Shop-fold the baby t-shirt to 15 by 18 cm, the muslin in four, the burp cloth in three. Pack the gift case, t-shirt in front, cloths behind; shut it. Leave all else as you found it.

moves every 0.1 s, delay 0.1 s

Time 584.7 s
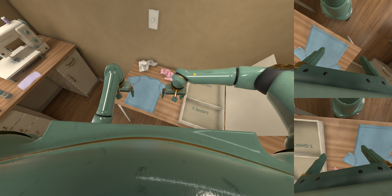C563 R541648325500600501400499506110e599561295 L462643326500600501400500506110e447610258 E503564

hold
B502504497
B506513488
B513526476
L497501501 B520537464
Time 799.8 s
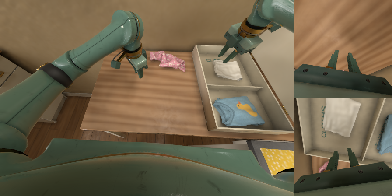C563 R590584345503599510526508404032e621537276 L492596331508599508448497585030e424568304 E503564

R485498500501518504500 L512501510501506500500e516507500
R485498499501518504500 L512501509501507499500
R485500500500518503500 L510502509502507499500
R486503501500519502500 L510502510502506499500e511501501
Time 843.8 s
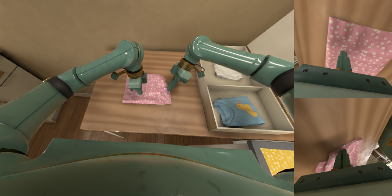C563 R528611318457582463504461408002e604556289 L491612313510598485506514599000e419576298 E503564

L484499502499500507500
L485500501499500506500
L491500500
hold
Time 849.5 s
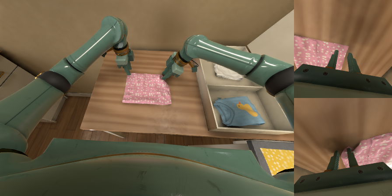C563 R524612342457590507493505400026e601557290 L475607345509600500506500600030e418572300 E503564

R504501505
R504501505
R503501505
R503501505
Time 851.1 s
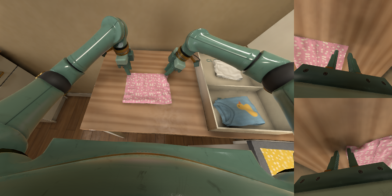C563 R528611348462592506493504400026e598555292 L475608345509600500506500600030e418572300 E503564

R502494496498500491500 L499502501
R501495493497499489504 L499502502
R501495491497499488500 L500502502
R501496491497500488500 L500501501
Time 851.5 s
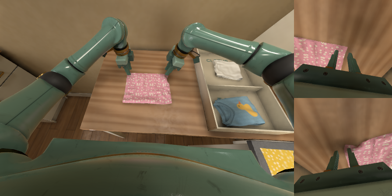C563 R528609347474597503494502400030e596551295 L475609346509600499506500600030e419573299 E503564

R500497494 L500501500
hold
R500500499500500499500
hold
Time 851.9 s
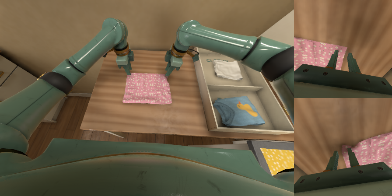C563 R528609345483598501494500400030e593548297 L475609347508600500506500600030e419573299 E503564

hold
hold
R500503499498499499497 L499502500499500500497
R499506498497499498490 L499505500497500500493
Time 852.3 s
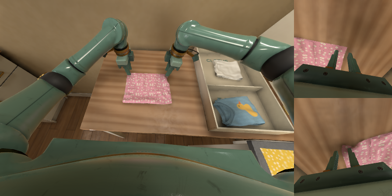C563 R528609345484599500494500400027e592548298 L475609347508600499506500600028e419573299 E503564

R498508498496500497496 L499507500496500500500
R498507499497500497500 L500506500497500500500
R498504499498500498500 L500503499498500500500
hold
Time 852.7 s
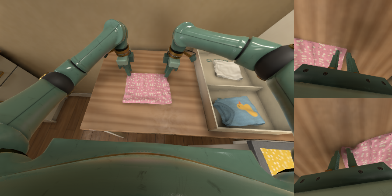C563 R527612344487599496495495400023e588549299 L475612347509599494506505600023e421574300 E503564

hold
hold
L500500500
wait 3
R500502499 L500501499
R500504499 L500503500
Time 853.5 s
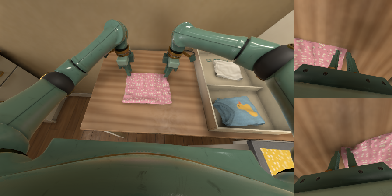C563 R527612344487599496495495400023e588549299 L475612347509599494506505600023e421574300 E503564

R500504499 L500504500
R500503500 L500504500
R500502500 L500502499
L500501499
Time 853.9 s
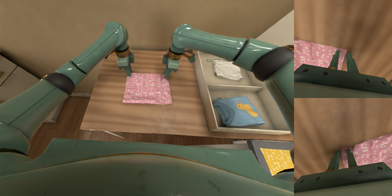C563 R527613344487599496495495400023e588550299 L475614347508599494506505600023e421574299 E503564

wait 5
L500501501
hold
hold
L500502500
hold
hold
R500502499500500500496 L500502500500500500497
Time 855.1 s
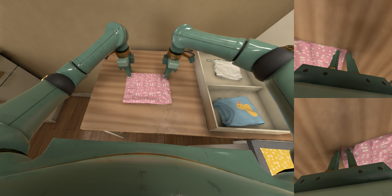C563 R527613345487599496494495400023e588550299 L475614347509599495506505600023e421575299 E503564

R500502498500500500492 L500502499500500500493
hold
R500502498499500500495 L500502498500500500494
L500502497
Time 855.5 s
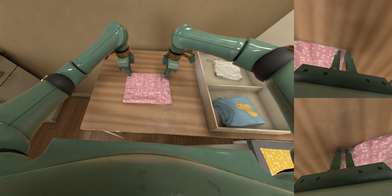C563 R527613344487599496494495400010e588550299 L475614347509599495506505600010e421575299 E503564

R500502498500500500497e500497500 L500502497500500500497
hold
R500502498500500500497 L500503498
R500502497
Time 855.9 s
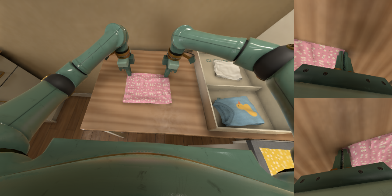C563 R527614344487599496494495400001e589549299 L475614346508600495506504600003e420575299 E503564

R500502497 L499502497499500500495
R500502497
L500503498
hold
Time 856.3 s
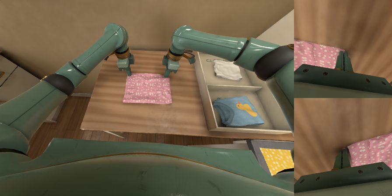C563 R527614343487599496494495400001e589549299 L475614346508599494506505600002e420575299 E503564

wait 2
R500498499501500500500 L500497498501500500500
R501493498503500500500 L500492497503500500500
R501488499504500500500 L500488497504500500500
R501487499504500500500 L500486496504500500500
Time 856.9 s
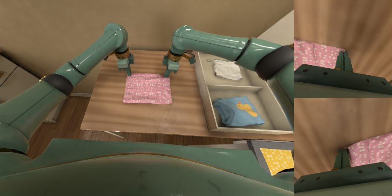C563 R528612342488599498494498400001e591547298 L475612345508600497506502600002e418574298 E503564

R500486496504500500500 L499485494504500499500
R500486492504500500500 L499485492504500499500e491499498
R500485489505501501500 L500485490504500499500
R499485489505501501500 L500485489504500499500
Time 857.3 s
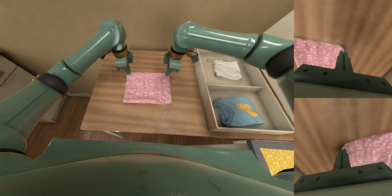C563 R528607341488599504494503400001e594545297 L474607343509600503506497600002e415573298 E503564

R500486487505500501500 L500486486505500498500
R499488483505500501500 L499489484506499498500
R499490482506500501500 L499490482506499499500
R500491481506500501500 L499490481505500499500
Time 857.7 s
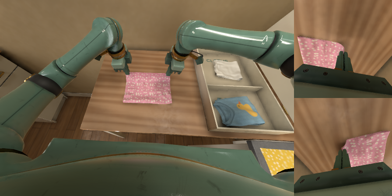C563 R527601335486598511494511401001e599542295 L474601337512599510505489599002e410572296 E503564

R499493480505500501500 L499493480505500499500
R499496480505501501500 L499497479505500499500
R499498479506501501500 L499499479506500499500e490507489
R499499479506500501500 L499499479506500498500e491509489
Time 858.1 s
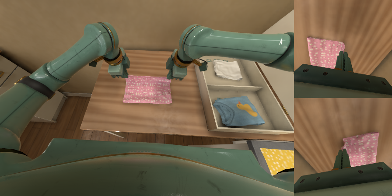C563 R527598327485597521492520402001e605541291 L474599328513597519505480598002e404573293 E503564

R499502479506500501500 L499502479506500498500e491509488
R499506480506500500500 L498505480506500499500e492510487
R499507480506500500500 L498506481506500499500
R500507480505500501500 L499507480505499499500
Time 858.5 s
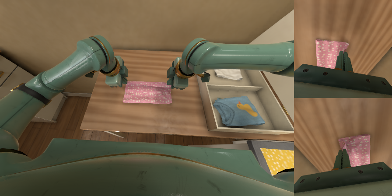C563 R527599319484594529492528404001e607542290 L473599321515595527504472596002e401576289 E503564

R500508482504500501500 L499509482505499499500
R500510484504500501500 L500511484504500499500
R499511486504500501500 L499512486504500499500
R500512487504500501500 L499511487504500499500
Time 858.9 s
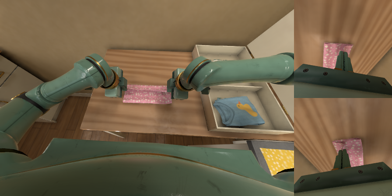C563 R526604311482592536491535407001e608547288 L473604313517592534503465594002e398582281 E503564

R500514488504500501500 L499513487504500498500
R500514490504500502500 L500514489504500498500
R500509494 L500510494
hold
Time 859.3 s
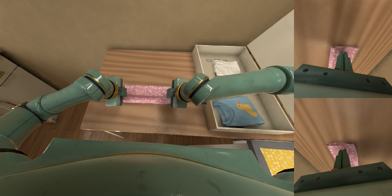C563 R526609307480589541491540409001e609553285 L473609308519590539502460592002e396586274 E503564

R500500499
hold
hold
L500499499501500500500
R500500498 L499500497498500501500
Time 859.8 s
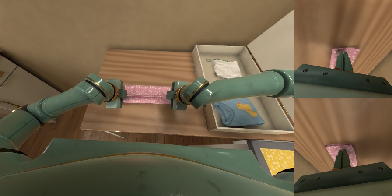C563 R526610307480589541491540409001e609553285 L473610308519590539502460591002e396586274 E503564

R500500494501501500500 L499500492493500502500
R500501493499500500514 L500500491490501502515
R500500494495500500507 L500500493491501502506
R500499496493499500508 L500500496492500502500e504496508
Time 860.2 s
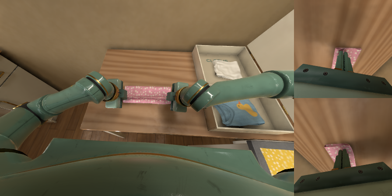C563 R526610305480589540491539408013e609553285 L473610305517594531503468595014e397584277 E503564

R500499496492499500500 L500499497493500502506e504496508
R500499495491499500507 L500499496493500501514
R499498494490499500500 L499498495492501501500
R499497493490499500507 L499497493491501501506
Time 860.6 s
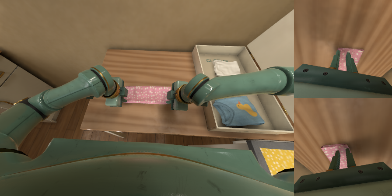C563 R526610303480594528492527404019e609550286 L473610304515597521504479598020e398582281 E503564

R500497493491499499500 L499497493491501501500
R500497494493499499500 L500498494493500500500
R500498497496500500500
L500499499
